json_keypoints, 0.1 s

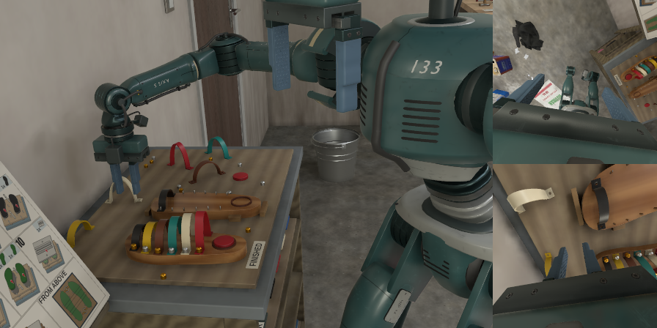R 434 -507 97, 0 0 -100, -74 67 1, 29. L 390 146 444, 0 0 -100, 0 -100 0, 110. Base. Camera 745 638 605, -44 -81 -38, -86 50 -7
{"right": {"points": [434.7, -507.6, 217.0, 452.6, -523.7, 96.9, 416.1, -490.5, 97.1]}, "left": {"points": [390.1, 146.3, 563.5, 390.3, 81.2, 443.5, 390.2, 211.2, 443.5]}, "base": [0.0, 0.0, 0.000]}

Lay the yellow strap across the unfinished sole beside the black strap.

{"right": {"points": [488.7, -506.6, 210.0, 506.2, -524.2, 90.0, 470.6, -490.0, 90.0]}, "left": {"points": [390.3, 146.6, 563.3, 390.4, 81.5, 443.3, 390.3, 211.5, 443.3]}, "base": [-0.1, 0.1, 0.000]}
